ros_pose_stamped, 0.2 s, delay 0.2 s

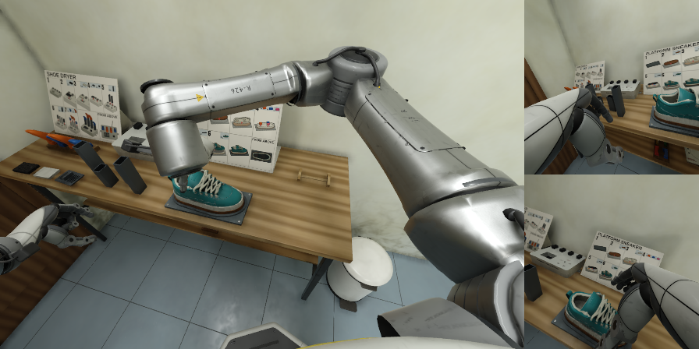R 548 83 249, 21 29 -93, 91 -42 7, 104, tips 9 -10 133, 25 113 135, 6 113 136, -11 113 131. L 481 351 171, 32 -34 -89, -94 -25 -24, 31, tips 13 -18 134, 16 -84 135, 7 -47 80, -11 -43 71. Base. Camera 133 -15 632, 67 -16 -73, -23 -97 0
right_pose: {position: {x: 0.5478, y: 0.0832, z: 0.2495}, orientation: {x: -0.824, y: -0.536, z: -0.170, w: 0.066}}
right_gripper: {position: 0.1037}
right_thumb: {thumb_x: 0.0088, thumb_y: -0.0099, thumb_z: 0.1328}
right_index: {index_x: 0.0248, index_y: 0.1125, index_z: 0.1346}
right_middle: {middle_x: 0.0064, middle_y: 0.1126, middle_z: 0.1356}
right_ring: {ring_x: -0.0112, ring_y: 0.1133, ring_z: 0.1312}
left_pose: {position: {x: 0.4812, y: 0.3507, z: 0.1706}, orientation: {x: 0.756, y: -0.610, z: 0.236, w: 0.033}}
left_gripper: {position: 0.0312}
left_thumb: {thumb_x: 0.0132, thumb_y: -0.0179, thumb_z: 0.1337}
left_index: {index_x: 0.0160, index_y: -0.0837, index_z: 0.1354}
left_middle: {middle_x: 0.0071, middle_y: -0.0469, middle_z: 0.0805}
left_ring: {ring_x: -0.0106, ring_y: -0.0433, ring_z: 0.0712}
base: {forward: 0.0000, left: 0.0000, turn_left: 0.000}

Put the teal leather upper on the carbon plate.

finished: true
